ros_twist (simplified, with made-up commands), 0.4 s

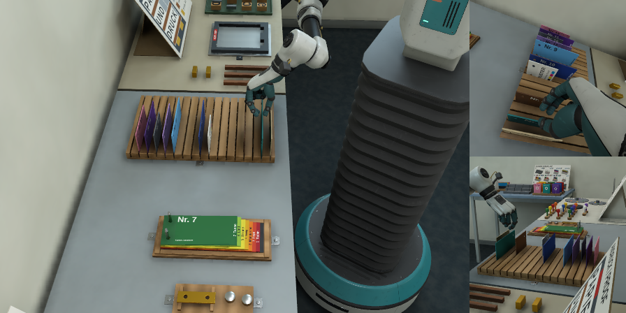R 263 -370 940, 21 20 -96, 32 -94 -12, 10, tips 15 34 125, 24 59 125, 6 59 125, -10 40 66, -22 39 59. Base. Camera 1160 113 1853, -57 -36 -74, -54 84 0

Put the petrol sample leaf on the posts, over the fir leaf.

twist: {linear: {x: -0.050, y: -0.012, z: -0.038}, angular: {x: -0.36, y: -0.14, z: 0.42}}
gripper: {position: 0.009}
thumb: {thumb_x: 0.000, thumb_y: 0.000, thumb_z: 0.000}
index: {index_x: 0.000, index_y: 0.000, index_z: 0.000}
middle: {middle_x: 0.000, middle_y: 0.000, middle_z: 0.000}
ring: {ring_x: 0.000, ring_y: 0.000, ring_z: 0.000}
little: {little_x: 0.000, little_y: 0.000, little_z: 0.000}
cmd_vel: {linear: {x: 0.000, y: 0.000}, angular: {z: 0.000}}
